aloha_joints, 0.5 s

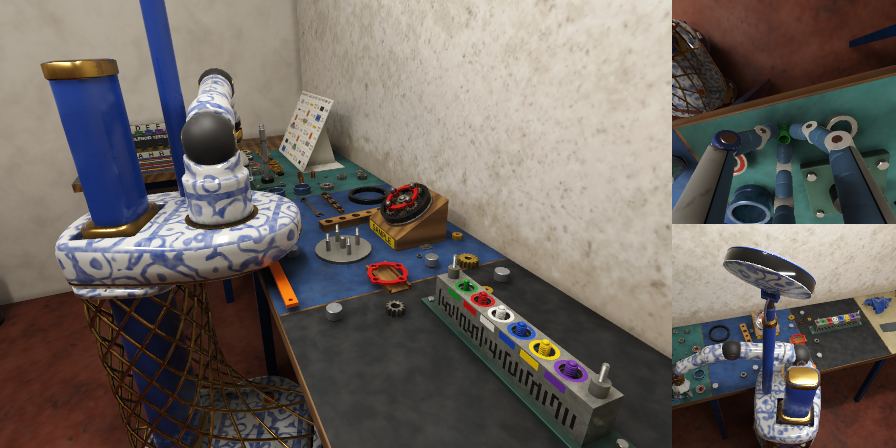R joints -100 71 -1 52 1 58 34, -48 612 22, 0 -1 -100, 42 91 -1, 15, tips 0 -16 147, 14 8 147, -13 8 147. Torso joints 578. Base. Camera 316 -828 509, 0 91 -41, 100 -1 -4
[-1.748, 1.232, -0.012, 0.904, 0.020, 1.011, 0.591, 0.11, 0.000, -0.016, 0.147, 0.014, 0.008, 0.147, -0.013, 0.008, 0.147, 0.578, 0.000, 0.000, 0.000]

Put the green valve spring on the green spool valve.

[-1.748, 1.232, -0.012, 0.904, 0.020, 1.011, 0.591, 0.00, 0.000, -0.008, 0.143, 0.004, 0.002, 0.142, -0.003, 0.002, 0.142, 0.578, 0.000, 0.000, 0.000]
